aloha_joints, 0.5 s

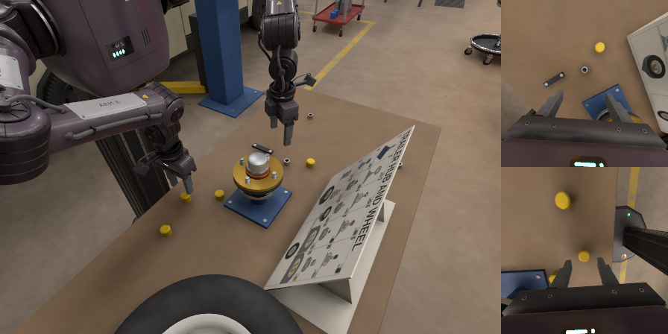R joints 85 29 -115 125 -68 -20 91, 289 -88 67, 0 1 -100, -100 -3 0, 48. L joints 110 38 -126 107 -63 8 31, 457 181 146, 0 0 -100, 82 -58 0, 80. Torso joints 784. Base. Camera 763 -406 664, -41 57 -71, 83 55 -4
[1.912, 0.658, -2.199, 1.872, -1.095, 0.132, 0.546, 0.73, 1.479, 0.507, -2.014, 2.180, -1.194, -0.345, 1.595, 0.44, 0.784, 0.000, 0.000, 0.000]

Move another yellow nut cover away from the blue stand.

[1.913, 0.658, -2.199, 1.873, -1.095, 0.132, 0.546, 0.73, 1.396, 0.489, -2.063, 2.087, -1.118, -0.415, 1.510, 0.44, 0.784, 0.000, 0.000, 0.000]
